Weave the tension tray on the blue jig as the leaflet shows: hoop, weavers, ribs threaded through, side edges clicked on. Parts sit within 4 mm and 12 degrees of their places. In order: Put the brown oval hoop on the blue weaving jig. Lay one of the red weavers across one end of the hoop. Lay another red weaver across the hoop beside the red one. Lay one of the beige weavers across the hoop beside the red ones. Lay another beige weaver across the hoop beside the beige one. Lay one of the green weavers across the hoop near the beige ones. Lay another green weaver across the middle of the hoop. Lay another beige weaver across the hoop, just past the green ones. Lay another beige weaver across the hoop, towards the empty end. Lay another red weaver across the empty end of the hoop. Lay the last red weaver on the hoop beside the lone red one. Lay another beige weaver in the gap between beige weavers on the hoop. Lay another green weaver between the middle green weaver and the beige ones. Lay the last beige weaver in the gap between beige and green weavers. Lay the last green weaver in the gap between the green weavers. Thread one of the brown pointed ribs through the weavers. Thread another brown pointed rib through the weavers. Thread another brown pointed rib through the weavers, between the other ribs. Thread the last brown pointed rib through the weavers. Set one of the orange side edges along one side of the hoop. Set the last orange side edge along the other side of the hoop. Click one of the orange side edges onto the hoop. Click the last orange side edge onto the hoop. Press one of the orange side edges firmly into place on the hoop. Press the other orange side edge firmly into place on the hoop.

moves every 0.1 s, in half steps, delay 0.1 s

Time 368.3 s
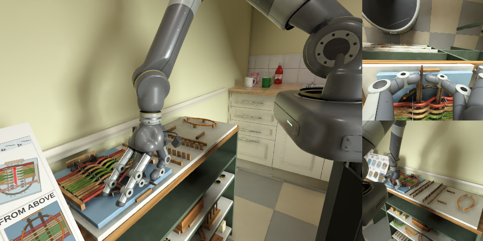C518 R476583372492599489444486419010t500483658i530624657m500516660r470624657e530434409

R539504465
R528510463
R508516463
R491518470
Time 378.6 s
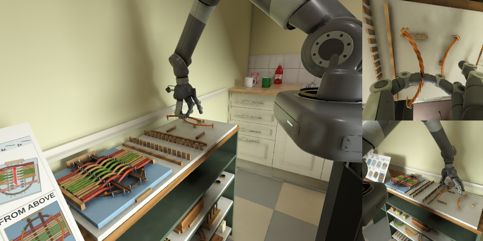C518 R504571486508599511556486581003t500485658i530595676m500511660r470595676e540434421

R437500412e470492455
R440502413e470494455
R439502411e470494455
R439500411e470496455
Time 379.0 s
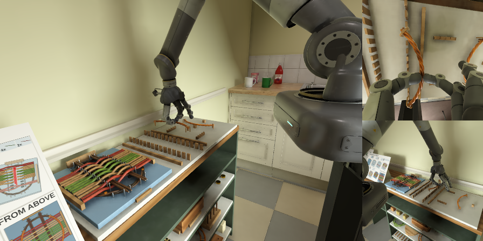C518 R490572467508599511557486581003t500485658i530595676m500511660r470595676e533432410

R439500411e471500457
R438502414e471502457
R438502414e471506457
R439502411e471506457
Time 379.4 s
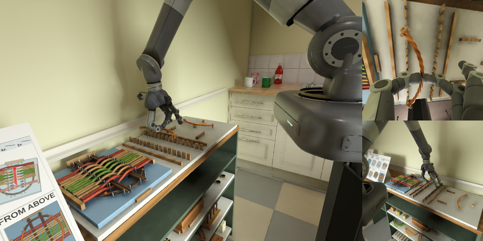C518 R478572449508599511556486581003t500485658i530595676m500511660r470595676e527432400

R441502414e472510458
R442506419e472512461
R451514429e472518468
R460520440e474520474
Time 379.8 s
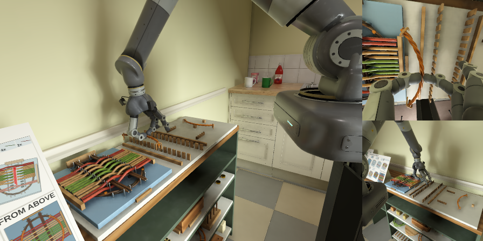C518 R463573428508599511557486581003t500485658i530595676m500511660r470595676e520434391

R470518458e480518482
R480512472e486512488
R491506487e494506495
Re498502501
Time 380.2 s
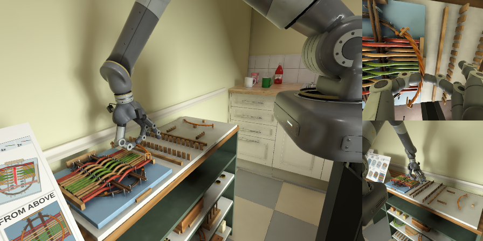C518 R456576418508599511556486581003t500485658i530595676m500511660r470595676e515438386

R500500500
hold
hold
hold
R495504493500502500500
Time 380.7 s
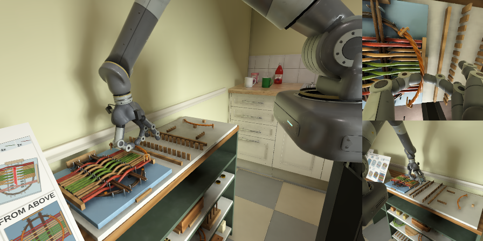C518 R455577417508599511556486581003t500485658i530595676m500511660r470595676e515438386

R492508486500504500500
R489510481
R487510482500502500500
R491514487
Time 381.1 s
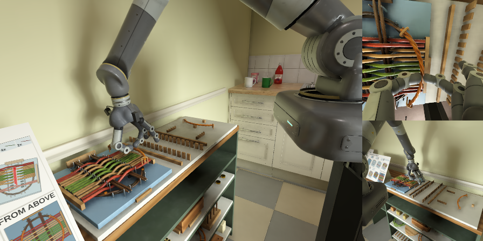C518 R454578415508599511558486580003t500485658i530595676m500511660r470595676e514439385

R495518493500502500500
R499518498
R500514500
hold
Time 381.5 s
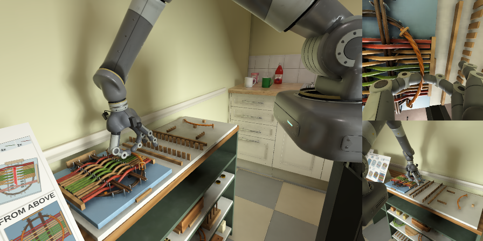C518 R452582413509599511559486580003t500485658i530595676m500511660r470595676e511442384

hold
hold
hold
Rt500506496m500492496
Rt500501499m500498499
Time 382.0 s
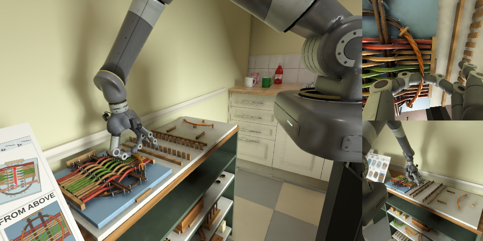C518 R452582413509599511559486580003t500485658i530595676m500512660r470595676e511442384

Rt500499500m500501500
Rt500497500m500503500
Rt500496500m500504500
Ri500504498r500504498
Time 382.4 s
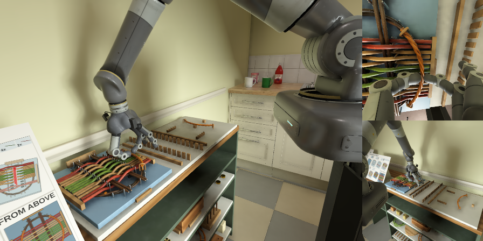C518 R452582413508599511559486580006t500484658i530595676m500513660r470595676e511442384

Ri500516491r500516491
Ri500520489m500501500r500517491
Ri500517490r500516490
Ri500512492r500514490
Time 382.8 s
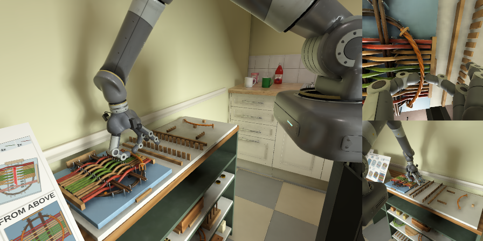C518 R452582413508599511559486580011t500481658i530612667m500516660r470611668e511442384

R500496500i500510492
R500482500r500508493
R501466502i500505496r500504496
R506452505501498502500r500504496
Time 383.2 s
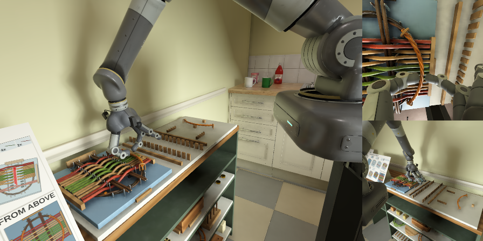C518 R452580413508599511559486580011t500481658i530623659m500516660r470621660e512441384

R519452516501496502500i500501499r500503497
R537464538501492502500
R552482556501488502500
R562494566501486504500i500503497r500503497e540470538
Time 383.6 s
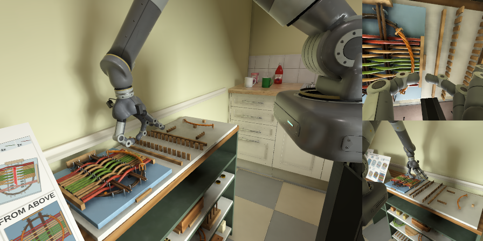C518 R457571417507599512556486581011t500481658i530623659m500516660r470620661e518434384

R568498567501486504500e543472543
R573498571501484504500t500501500r500503497e545474542
R575500577501484504500r500506494e546478543
R576500578501484504500e548480547
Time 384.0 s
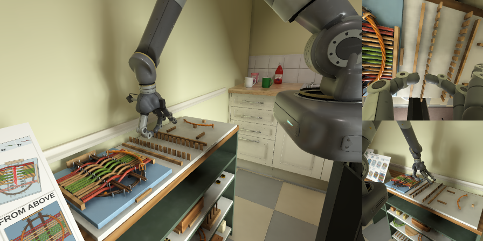C518 R473571434501599513546488588011t500481658i530622659m500516660r470618663e528427393

R576500578502484506500e551482550
R575498577502484506500e553484550
R576500576501484504500e557490552
R575500577501484504500
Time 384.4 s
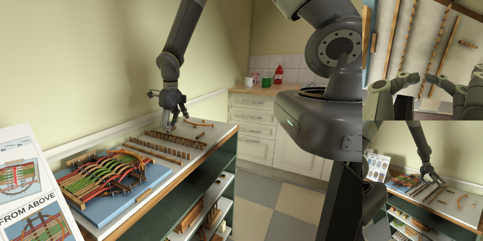C518 R490571451495599514534489593011t500482658i530622659m500516660r470619662e539424404

R575500577501484504500
R576500576499484506500
R576500578500484507500
R576500578500484507500
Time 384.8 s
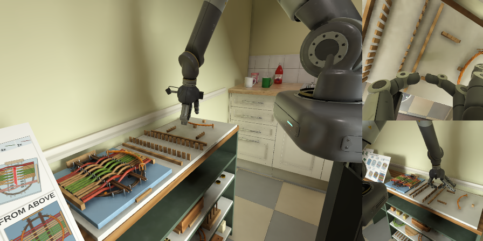C518 R504571466490599513524490597011t500482658i530622659m500516660r470619662e553423416

R576500578499482506500
R576500578499482506500
R575500577499484506500
R574500575499484506500e587526546
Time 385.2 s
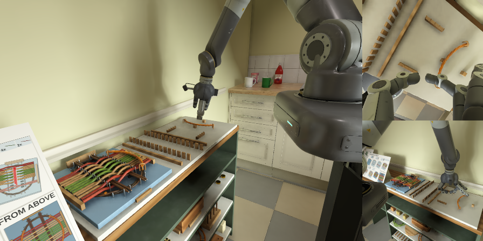C518 R523571486483598511510491599011t500482658i530622659m500516660r470619662e571425428

R565510567501486504500e576532544
R549534548500490503500
R527550527500494503500
R510546510
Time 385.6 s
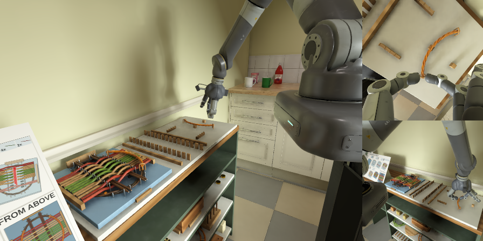C518 R536576498480598508500492600011t500482658i530622659m500516660r470619662e586433438

R502530503
R500512500
hold
hold
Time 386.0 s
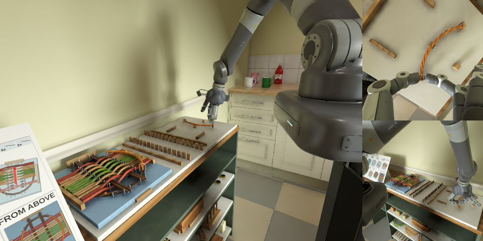C518 R536581499479597508500492600011t500482658i530622659m500516660r470619662e587437442

hold
hold
R500514500
R500528500
R499530498
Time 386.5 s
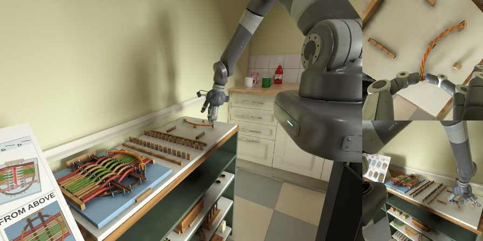C518 R537583499479597508500491600011t500482658i530622659m500516660r470619662e587438443

R500524500
R500514500
hold
hold
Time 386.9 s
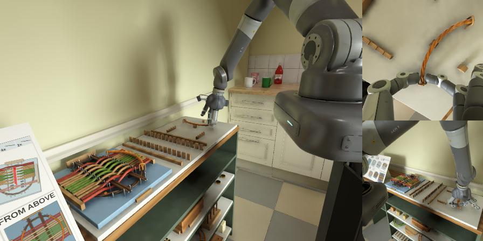C518 R536588499479597508500491600011t500482658i530622659m500516660r470619662e586441445

hold
Rt500505500i500502498m500495500
hold
Rm500495500
Rt500501500i500503497m500498500
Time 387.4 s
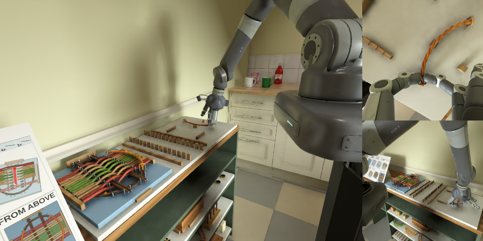C518 R536587499479597508500491600004t500485658i530621660m500513661r470619662e586441445

Rt500502498i500502498m500495497r500505496
Ri500500499r500502498
Rt500503498i500499500m500494497r500501499
Ri500499500r500499501
Rt500504498i500501500m500493497r500499500
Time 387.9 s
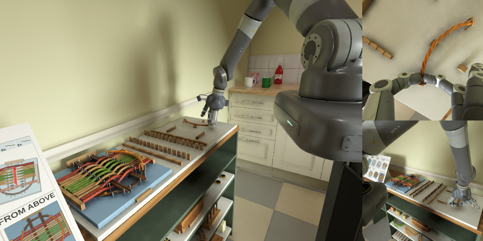C518 R536587499479597508500491600003t500485658i530618663m500512660r470619662e586441445

Ri500501499r500499501
Rt500505497i500501499m500492496r500498501
Ri500497502m500491495r500494504
R499494498t500506497i500494504m500490495r500496503
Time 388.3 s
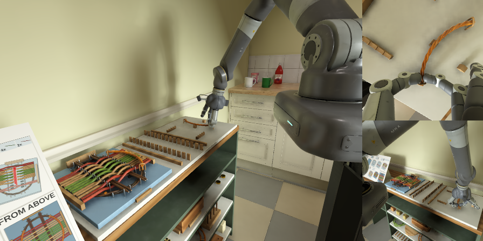C518 R536587499479597508500491600003t500485658i530616664m500512660r470618663e586441445

R499482498
R500466500t500507496i500493504m500489494r500503498
R502452499t500508495i500493504m500488493r500502499
R494444492i500492504m500487493r500500499
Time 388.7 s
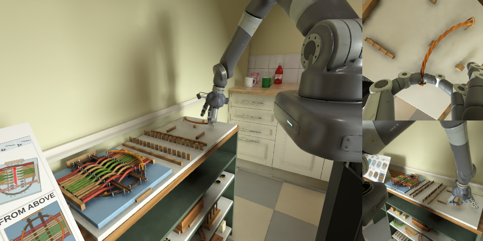C518 R536584499479597508500491600003t500485658i530609669m500511660r470610669e586439443

R481442474t500509495i500492505m500486492r500499501
R468452452i500492504r500497502
R455474434i500493503r500493504
R444492419r500496503
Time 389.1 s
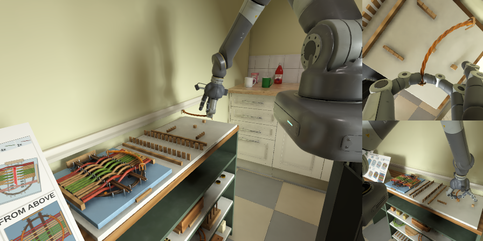C518 R533572494479597509500491600002t500485658i530600674m500511660r470610669e585430435

R440498413i500498501r500497502
R440500410r500498501
R440500410r500501499
R440500410e454482464
